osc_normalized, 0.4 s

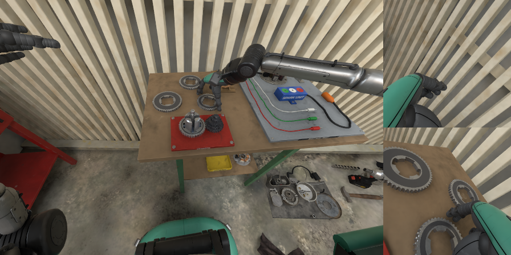R 579 -148 839, 0 0 -100, 88 47 1, 96, tips 15 -13 123, 24 106 124, 6 106 125, -10 40 67, -22 39 59. L 535 260 1079, 75 -57 -34, -60 -80 2, 96, tips 15 12 123, 21 -106 124, 4 -106 125, -13 -107 122, -28 -104 102. Base. Camera 180 -12 1199, 59 -11 -80, -14 -99 3

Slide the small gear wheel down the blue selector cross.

[-0.002, -0.001, -0.021, 0.000, 0.005, 0.002, -1.00, 0.000, 0.016, 0.002, 0.000, -0.028, 0.003, 0.000, -0.019, 0.000, 0.000, 0.000, 0.000, 0.000, 0.000, 0.000, 0.000, 0.000, 0.000, 0.000, 0.000, 0.000, -1.00, 0.000, 0.000, 0.000, 0.000, 0.000, 0.000, 0.000, 0.000, 0.000, 0.000, 0.000, 0.000, 0.000, 0.000, 0.000, 0.000, 0.000, 0.000]
